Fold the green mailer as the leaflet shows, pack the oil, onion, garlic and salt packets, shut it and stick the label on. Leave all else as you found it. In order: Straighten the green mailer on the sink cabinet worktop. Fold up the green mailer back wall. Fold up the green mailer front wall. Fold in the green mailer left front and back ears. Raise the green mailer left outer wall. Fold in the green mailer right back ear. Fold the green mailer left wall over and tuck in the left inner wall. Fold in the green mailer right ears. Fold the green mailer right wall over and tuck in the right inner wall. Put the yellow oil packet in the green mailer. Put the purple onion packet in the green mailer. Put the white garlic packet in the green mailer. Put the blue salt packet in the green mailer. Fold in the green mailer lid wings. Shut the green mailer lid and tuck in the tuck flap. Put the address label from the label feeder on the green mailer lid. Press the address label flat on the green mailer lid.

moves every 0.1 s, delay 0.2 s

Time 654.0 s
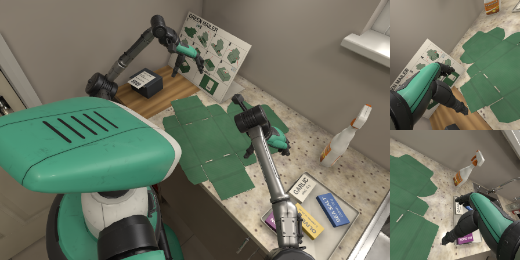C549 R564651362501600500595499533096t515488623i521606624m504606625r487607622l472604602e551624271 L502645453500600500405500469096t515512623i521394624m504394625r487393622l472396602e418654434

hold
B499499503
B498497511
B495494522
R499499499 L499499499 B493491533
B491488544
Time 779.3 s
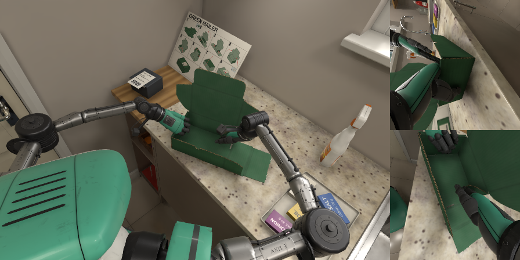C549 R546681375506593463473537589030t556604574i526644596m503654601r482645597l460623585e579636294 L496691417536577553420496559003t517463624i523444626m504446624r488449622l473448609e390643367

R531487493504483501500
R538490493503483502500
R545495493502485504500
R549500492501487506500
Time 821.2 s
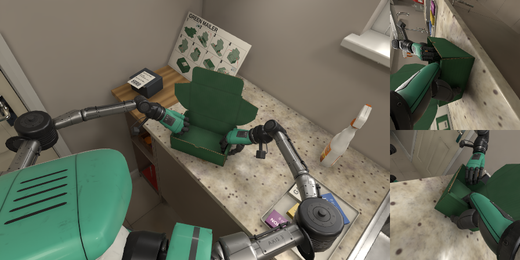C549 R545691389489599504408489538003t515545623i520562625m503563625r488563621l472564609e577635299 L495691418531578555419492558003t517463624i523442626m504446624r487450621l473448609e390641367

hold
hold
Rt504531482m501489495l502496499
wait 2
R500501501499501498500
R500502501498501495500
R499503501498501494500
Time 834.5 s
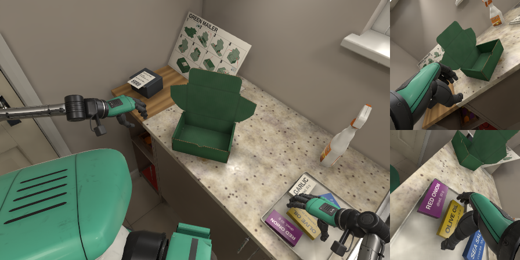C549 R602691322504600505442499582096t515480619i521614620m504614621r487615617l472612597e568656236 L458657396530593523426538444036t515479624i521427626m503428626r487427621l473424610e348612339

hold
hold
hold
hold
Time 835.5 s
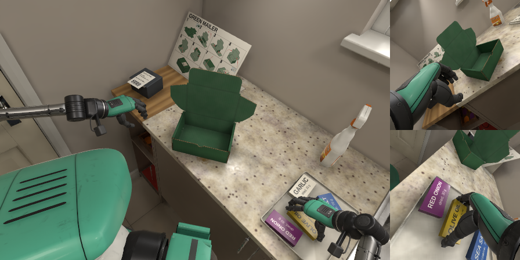C549 R602693322504600505442498582096t515483621i521610623m504608624r488608621l472606601e568657236 L458657396530593523426538444036t515479624i521427626m503428626r487427621l473424610e348612339

Rt500512503i500493503m500500499
Rt500517504i500491503m500499500r500499500
Rt500514503m500497500r500499500
R500500500m500496501
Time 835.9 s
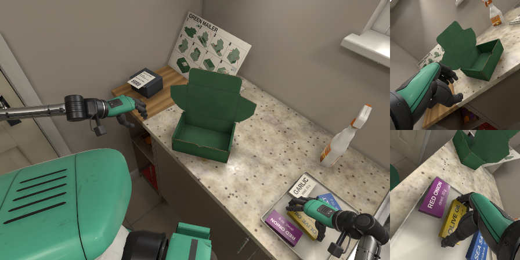C549 R602694322504600505442498582096t515485621i521609623m504608624r487608621l472602603e568657236 L458657396530593523426538444036t515479624i521427626m503428626r487427621l473424610e348612339

Ri500489504
Rt499510502
hold
R500499500
R500495500
R499488500
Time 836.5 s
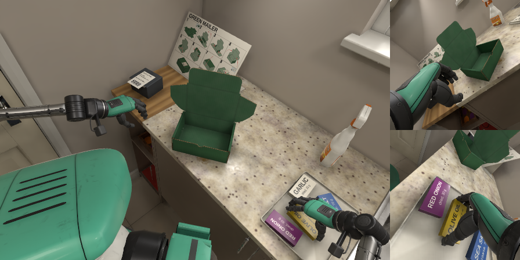C549 R602693322504600505442498582096t516487622i521610623m504608624r487608621l472602604e568657236 L458657396530593523426538444036t515479624i521427626m503428626r487427621l473424610e348612339

R497476501
R494467505500501500500
R486468519500507500500
R479474534500514500500e507494510
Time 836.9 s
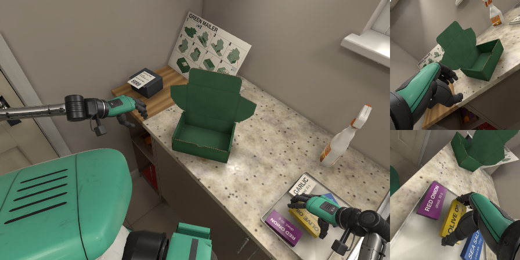C549 R601686322504600505443498582096t515486622i521609623m504608624r487608621l472602604e568656236 L458657396530593523426538444036t515479624i521427626m503428626r487427621l473424610e348612339

R475480542500517500500e508495513
R474484545500518499500
R474486546500518499500
R473488545500518500500
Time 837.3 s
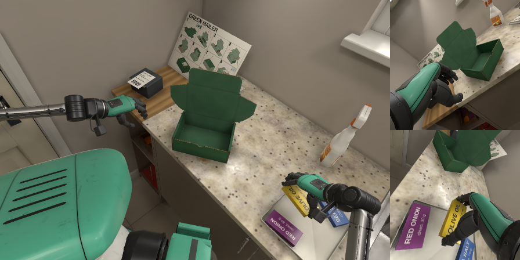C549 R591675340506600503464499593096t515486622i521609623m504608624r487608621l472602604e573651242 L458657396530593523426538444036t515479624i521427626m503428626r487427621l473424610e348612339

R472489545501518500500
R472491546501518499500
R473492546501518499500
R472493546501518499500
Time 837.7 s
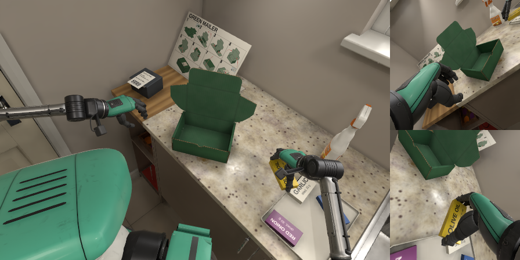C549 R582670357506600502487499599096t515486622i521609623m504608624r487608621l472602604e577645250 L458657396530593523426538444036t515479624i521427626m503428626r487427621l473424610e348612339

R471495546501517500500
R469496545500516500500
R465497540500514499500
R460497534501511499500e493480546 Le500501500
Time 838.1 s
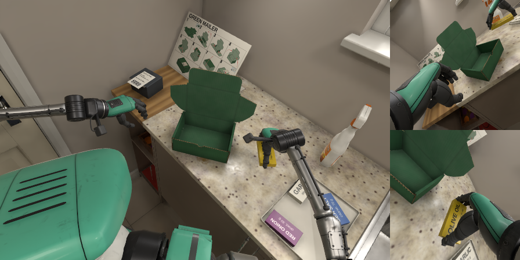C549 R570668378506600500513499599096t515486622i521609623m504608624r487608621l472602604e581636269 L458657396530593523426538444036t515479624i521427626m503428626r487427621l473424610e348612339

R455498526501507499500e491482540
R451498518e489484535
R449501513
R451502512500499500500
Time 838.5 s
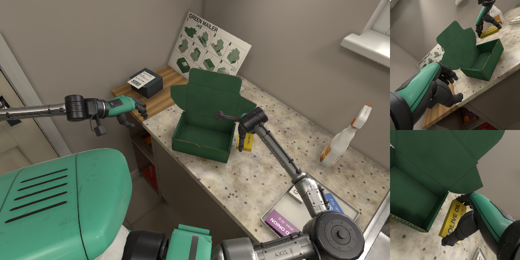C549 R552667392507600500526499596096t515486622i521609623m504608624r487608621l472602604e579628289 L458657396530593523426538444036t515479624i521427626m503428626r487427621l473424610e348612339

R455503512
R459504512t498510502i499490503r501497501
R462505512501500500500e482492528
R462505512e480492528
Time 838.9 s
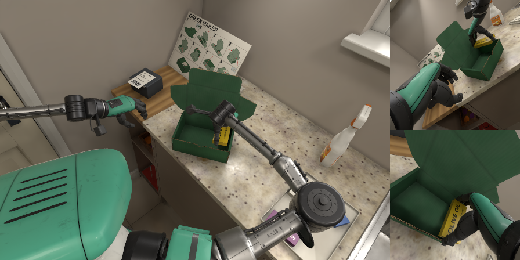C549 R531668398507600499526499597096t515486622i521609623m504608624r487608621l472602604e574623304 L458657396530593523426538444036t515479624i521427626m503428626r487427621l473424610e348612339

R462505511e479494527
R465505510e479496525
R479504507
R493500502
